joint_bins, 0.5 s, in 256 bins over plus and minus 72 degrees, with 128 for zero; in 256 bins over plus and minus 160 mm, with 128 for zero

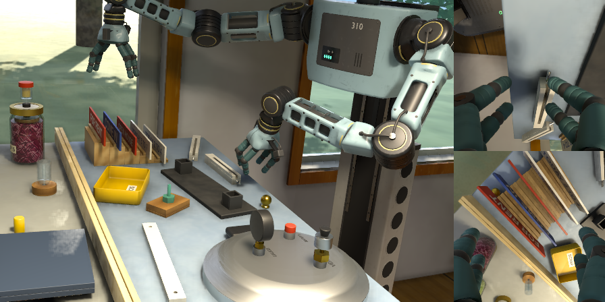R joints 69 51 -37 55 57 -110 -132, 541 -500 266, 0 0 -100, -57 82 0, 112, tips 19 -66 131, 19 66 131, -19 66 131, -19 -66 131. L joints 34 13 -69 105 -132 81 64, 313 -103 65, -8 -40 -91, 98 -20 0, 41, tips 19 29 131, 19 -28 131, -19 -28 131, -19 28 131. Torso joints 735. Base. Camera 1293 965 556, -61 -74 -30, -78 61 8

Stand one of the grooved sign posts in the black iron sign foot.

128 128 128 128 128 128 128 255 128 128 128 128 128 128 128 128 128 128 128 128 134 112 127 109 129 127 125 92 128 128 128 128 128 128 128 128 128 128 128 128 128 128 128 128
